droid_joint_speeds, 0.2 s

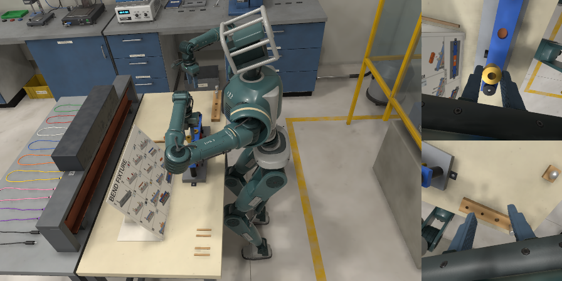R joints 132 71 -116 125 -71 94 13, 339 -291 214, -2 0 -100, 64 -77 -1, 50. L joints 98 41 -81 130 -76 98 0, 313 124 198, 0 1 -100, -100 0 0, 29. Torso joints 400. Base. Camera 61 1131 1099, 11 -73 -67, -99 -7 -9

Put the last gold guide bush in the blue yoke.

[0.00, 0.00, 0.00, 0.00, 0.00, 0.00, 0.01, 0.55, -0.17, -0.53, -0.20, -0.02, -0.33, -0.22, 0.50, 1.00, 0.000, 0.000, 0.000, 0.00]
